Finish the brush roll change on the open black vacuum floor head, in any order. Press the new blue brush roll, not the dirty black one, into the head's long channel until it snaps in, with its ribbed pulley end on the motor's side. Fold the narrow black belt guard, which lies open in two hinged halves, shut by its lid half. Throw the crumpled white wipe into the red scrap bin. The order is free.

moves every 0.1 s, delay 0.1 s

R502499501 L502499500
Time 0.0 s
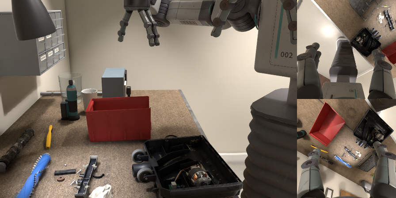C517 R489522476500600500575500434126t500425646i512574647m488574647e511503558 L547508380500600500425500567126t500575645i512426647m488426647e638462358

R502501501 L502501500
R502505500e501502501 L502506500e496514497
R502512500e501507502 L502512500e494525495
R502519500e504505505 L501520499e493533494
R501524501e509494509 L501523499e494534494
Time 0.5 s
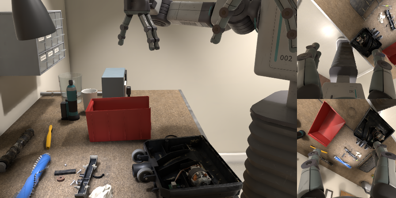C517 R489528476501600500575500434126t500425646i512574647m488574647e512503560 L547513380500600500425500567126t500575645i512426647m488426647e637471356

R501524501e510493509 L502526500e494534493
R503522501500500500500e507501504 L503522500500500500500e495529494
R502517500e504506501 L502517500e495525496
R502518500e503509500 L501518500e494526496
R502518500e503510500 L501519500e494526496
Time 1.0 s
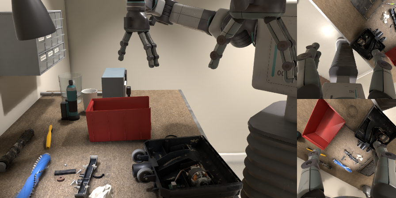C517 R489540476500600501575500434126t500425646i512574647m488574647e516503563 L547526379500600500425500566126t500575645i512426647m488426647e635487353

R501518500500500500500e503510500 L502519500e495526495
R501518501e503511499 L502518500e495525495
R502519501e504511500 L502519500e494527495
R502520501e504510500 L502519501e494527495
R502517500e504509499 L502517501e494525495
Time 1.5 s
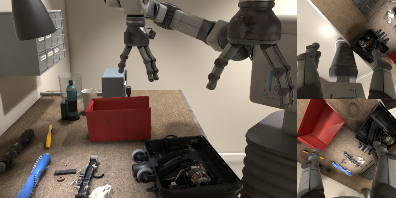C517 R489551476501600501575500434126t500425646i512574647m488574647e518508563 L547537379500600500425500566126t500575645i512426647m488426647e633501349

R502517500e505509499 L502518500e494525495
R502520501e506510498 L502520500e493529493
R502520501e507510499 L502520500e492531493
R502515501e508508498 L502514501e492528494
R503507501e508504498 L503508501e493521496
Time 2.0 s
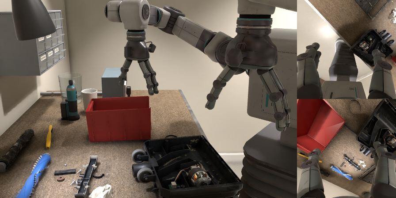C517 R489561476500600501575500434126t500425646i512574647m488574647e523512563 L547547379500600500425500566126t500575645i512426647m488426647e631515346

Re506499499 L503502502e495512498
R503498501499500501500 Le496504501
Re499497500 Le498500501
hold
R501502500 L502503499500500500500
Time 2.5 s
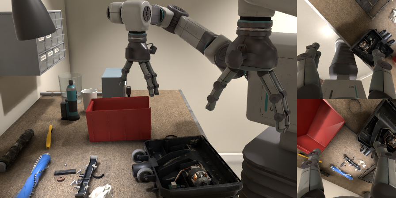C517 R490562477500600500575500434126t500425646i512574647m488574647e525511564 L547548380500600500425500567126t500575645i512426647m488426647e630518345

R499499496500501500500t500503500i500498500m500498500
R497504485500505501500t500508500i500492500m500492500
R495508473499509502500t500512500i500488500m500488500
R493511466499511502500t500511500i500489500m500489500e470506475
R492511464499512503500t500508499i500490499m500490499e477491471
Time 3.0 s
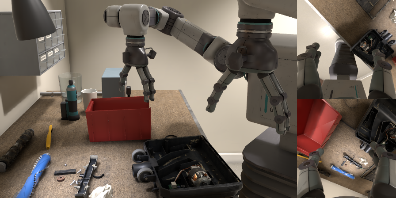C517 R487565467498600499567501426108t500437646i512562647m488562647e517512557 L547547380500600500425500567126t500575645i512426647m488426647e630518345

R491512461498514503500t500506500i500489500m500489500e487470465
R491512456498515504500t500505500i500489500m500489500
R490514451498517504500t500506500i500488500m500488500
R489515449497517504500t500507500i500491500m500491500
R488516448497517504500t500508500i500496500m500496500
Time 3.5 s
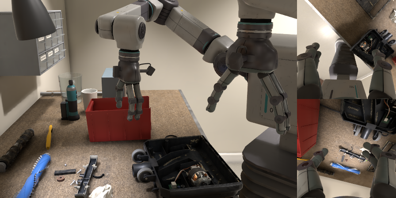C517 R481573443492600499544503410082t500446646i512546647m488546647e511496533 L547547380500600500425500567126t500575645i512426647m488426647e630518345

R488516449497517504500t500508500i500497500m500497500
R488515449497517504500t500499500e489492442
R489515449497517505500t500508500i500489499m500489499e484506447
R489518452497516504500t500501500i500499500m500499500e480519453
R488525462498512503500t500504500e481524461
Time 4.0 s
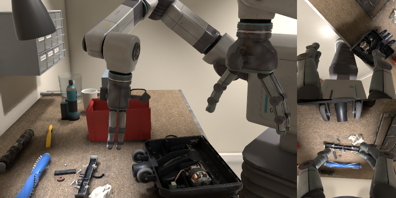C517 R475582416486599499514501401067t500455646i512539646m488539646e504495505 L547547380500600500425500567126t500575645i512426647m488426647e630518345

R488530473498507502500e483526469
R489530484498503502500e488521478
R493524492e492515484
R497512497
hold
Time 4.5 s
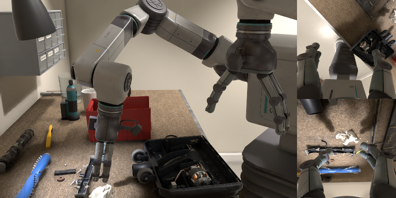C517 R470596408484599499508500400070t500455646i512542647m488542647e499503495 L547547380500600500425500567126t500575645i512426647m488426647e630517345

R502499501
hold
R501502500t500504500i500496500m500496500
R501512500
R502522501t500504500
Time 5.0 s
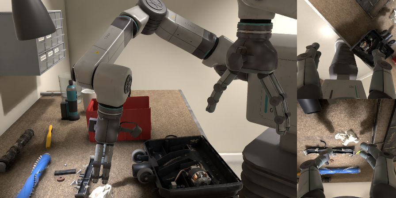C517 R470598408483599498508499400065t500458646i512540647m488540647e498504494 L547548380500600500425500567126t500575645i512426647m488426647e630518345

R503527501t500504499i500496499m500496499
R503526501t500501500i500499500m500499500
R503524501t500501500
R502518500
R502509500500500501500
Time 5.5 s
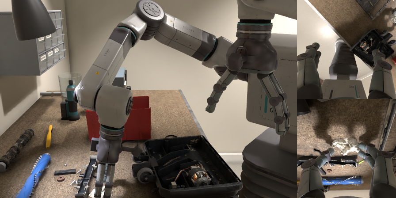C517 R470612408484599498508500400060t500460646i512538647m488538647e497508490 L547548380500600500425500567126t500575645i512426647m488426647e630518345

hold
hold
Rt500504500i500495500m500495500
Rt500510500i500490500m500490500
Rt500512500i500488500m500488500
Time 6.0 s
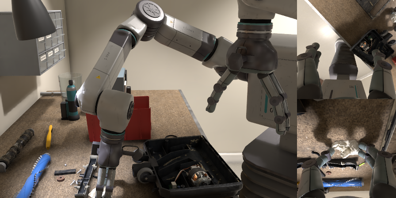C517 R470613408483599498508500400053t500464646i512534647m488534647e497508490 L547548380500600500425500567126t500575645i512426647m488426647e630518345

Rt500512500i500488500m500488500
Rt500512500i500488500m500488500
Rt500509497i500493498m500493498
Rt500519493i500486495m500486495
Rt500526488i500480492m500480492
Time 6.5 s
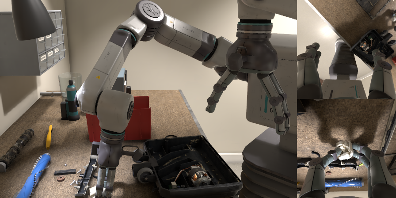C517 R470613408483599498508500400018t500483643i512518645m488518645e497508490 L547548380500600500425500567126t500575645i512426647m488426647e630518345

hold
Rt500513494i500488496m500488496
Rt500510496i500490497m500490497
Ri500489497
Rt500511495m500489496
Rt500512494i500488495m500488495
Rt500513494i500487495m500487495
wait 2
Rt500515492i500486494m500486494
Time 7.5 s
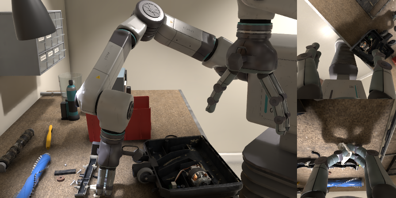C517 R470613408483599498508500400000t500496641i512507644m488507644e497508490 L547548380500600500425500567126t500575645i512426647m488426647e630518345

hold
R502497500i500485493m500485493
R503496500
Rt500516491
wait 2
R501484502e500499505
R501468503e502494510
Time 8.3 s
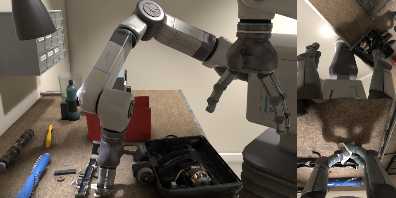C517 R471612408483599499508500400000t500496641i512507645m488507644e497507491 L547548380500600500425500567126t500575645i512426647m488426647e630518345

R502454507
R503450513
R502453522
R502457529
R502467529e505496530
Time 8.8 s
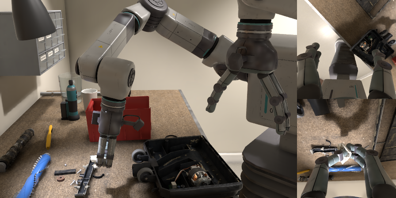C517 R471589415483598498508499400000t500496641i512507645m488507644e501500506 L547547380500600500425500567126t500575645i512426647m488426647e630518345

R502474524e503500524
R502486513
hold
hold
hold
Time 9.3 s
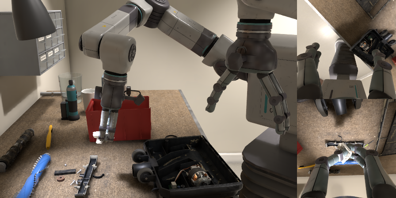C517 R471581423483599498508500400000t500496641i512507645m488507644e502500513 L547548380500600500425500567126t500575645i512426647m488426647e630518345

hold
R502495515
R503491530
R503488543
R503487549
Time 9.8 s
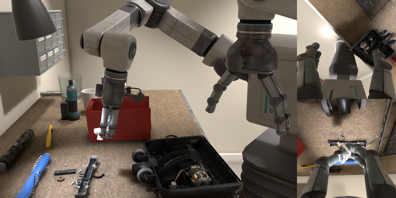C517 R471579431483598498508499400000t500496641i512507645m488507644e503502525 L547548380500600500425500567126t500575645i512426647m488426647e630518345

R503486552
R503486551e508533547
R503488545e506539540
R503490541e504545532
R502492536502501500500e499560524
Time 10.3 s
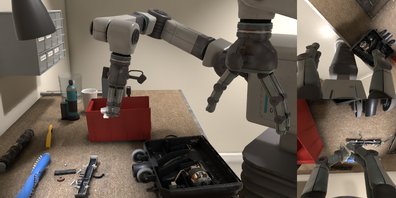C517 R471573456483598497508499400000t500496641i512507645m488507645e507522550 L547548380500600500425500567126t500575645i512426647m488426647e630518345

R503494530e493576510
R503496525502500499500e491583495
R503497523e498560495
R503498524e506528504
R503497525502501500500e511505513
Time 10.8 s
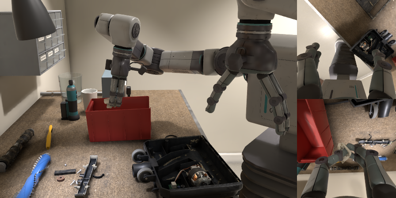C517 R472571469484599498508499400000t500496641i512507645m488507644e505557551 L547548379500600500425500567126t500575645i512426647m488426647e630518345

R503498524e512498515
R502498523e513496516
R502500523501500499500e513497515
R501499523e513497514
R502500528501501499500e518499519
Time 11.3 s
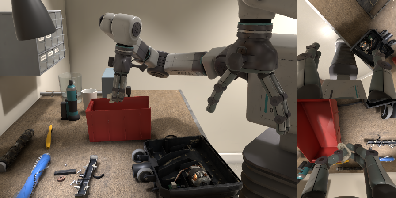C517 R472571482485599499508500400000t500496641i512507645m488507644e513558560 L547547380500600500425500567126t500575645i512426647m488426647e630518345

R503501536502501499500e522500520
R503503540e526504521
R503512540501500499500e529511520
R503520537
R502523528
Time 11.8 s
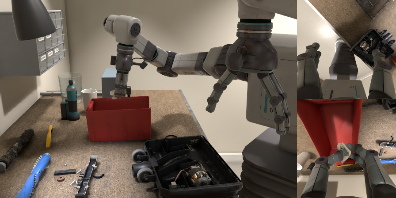C517 R472575500486599501507502400000t500496641i512507645m488507644e527563570 L547548380500600500425500567126t500575645i512426647m488426647e630518345

R502519519t500514491i500486493m500486493
R502511509t500503498i500496498m500497498
Rt500484503i500513501m500513501
Rt500473504i500523502m500523502
Rt500473504i500523502m500523502
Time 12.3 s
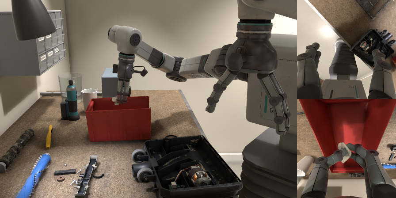C517 R472582507486599501507502400006t500489643i512512645m488512645e532566573 L547548380500600500425500567126t500575645i512426647m488426647e630518345

Rt500484502i500514501m500514501
hold
Rt500499500
hold
hold
R499492487
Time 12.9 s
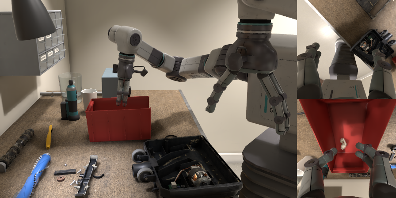C517 R472582507487599501507502400045t500469646i512530646m488530646e532566573 L547548380500600500425500567126t500575645i512426647m488426647e630518345

R497487472
R494488459503501499500
R493493452505501498500
R493498449507501498500
R493502448508502498500
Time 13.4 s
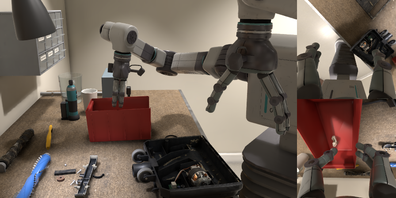C517 R470579489488599506506507400045t500469645i512530646m488531646e514552562 L547548380500600500425500567126t500575645i512426647m488426647e630518345

R493506447509502498500
R493509449510502497500
R493512450510502497500e468456442
R493515450510502497500e474453436
R493515450510502498500e480452428
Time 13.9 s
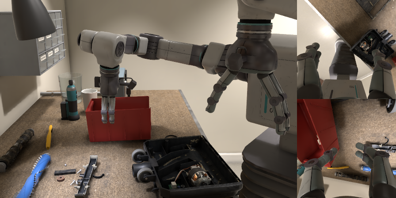C517 R466584463494597525503525403045t500469645i512530646m488531646e496529534 L547548380500600500425500567126t500575645i512426647m488426647e630518345

R493515451510503498500e487458423
R493513451509502498500e494466421
R492510450507501498500e498481422
R493506450504501499500e500497430
R493505449e501508435
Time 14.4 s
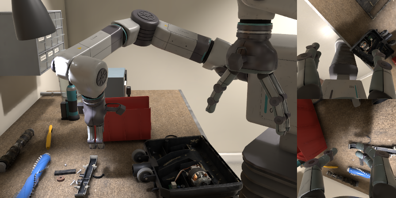C517 R461591437500591541501541409045t500469645i512530646m488531646e494515495 L547548380500600500425500567126t500575645i512426647m488426647e630518345

R494502454500500500500e504511445
R495499458e503519454 Le498502501
R497498462e499535463
R498500476e497536479
Re498521490
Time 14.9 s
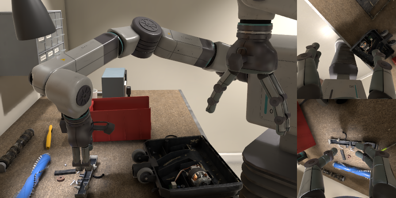C517 R458593413500591542501542409045t500469645i512530646m488531646e494526475 L547548379500600500425500567126t500575645i512426647m488426647e630517345

hold
R502497501
hold
hold
hold
